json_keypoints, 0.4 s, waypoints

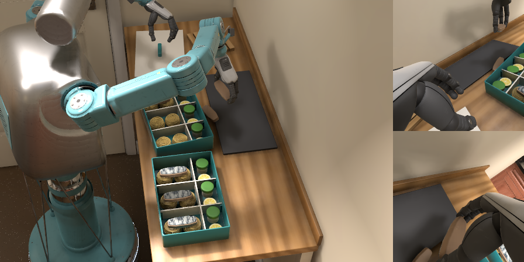R 550 -193 170, -2 20 -98, 8 -98 -20, 80, tips 15 -1 125, 21 94 126, 4 94 125. L 478 157 176, -22 -35 -91, -86 51 1, 44, tips 15 -17 125, 21 -76 125, 4 -77 125. Base. Camera -163 -1390 1386, 32 62 -71, 89 -45 0
{"right": {"points": [552.2, -217.1, 287.2, 545.7, -144.0, 179.9, 553.8, -241.5, 159.6], "thumb": [15.2, -0.7, 124.9], "index": [21.0, 93.8, 125.9], "middle": [4.0, 94.5, 125.3]}, "left": {"points": [504.9, 200.0, 285.2, 450.6, 173.9, 176.6, 505.6, 141.0, 176.0], "thumb": [15.2, -17.1, 124.6], "index": [20.9, -75.7, 125.5], "middle": [4.2, -76.7, 125.1]}, "base": [0.0, 0.0, 0.000]}

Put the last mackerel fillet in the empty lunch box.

{"right": {"points": [568.8, -232.6, 281.0, 566.4, -136.6, 197.3, 568.5, -211.3, 155.4], "thumb": [15.2, 7.5, 125.7], "index": [20.9, 88.9, 126.5], "middle": [4.0, 90.7, 125.2]}, "left": {"points": [564.2, 188.2, 277.4, 498.5, 136.6, 185.7, 554.2, 106.4, 184.6], "thumb": [15.2, -18.2, 124.7], "index": [20.9, -76.7, 125.5], "middle": [4.3, -75.9, 125.3]}, "base": [-0.2, -0.4, 0.000]}
